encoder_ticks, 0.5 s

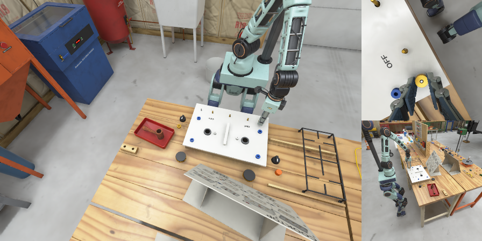R joints -55 15 -31 130 14 37 119, 342 157 946, -1 0 -100, -97 26 1, 23. Torso joints 371. Base. Camera 940 -48 1717, -52 -22 -82, -29 95 -6
1427,2222,1697,3532,2202,2473,3398,23,371,0,0,2048

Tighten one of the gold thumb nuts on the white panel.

1338,2241,1601,3529,2243,2481,3689,38,371,0,0,2048
